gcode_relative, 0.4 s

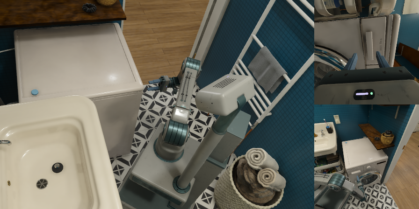R 352 -382 714, 71 71 0, 0 0 100, 57. Camera 20 724 2016, 14 -60 -79, -89 -43 17

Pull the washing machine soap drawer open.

G91 G1 X21.2 Y24.8 Z9.4
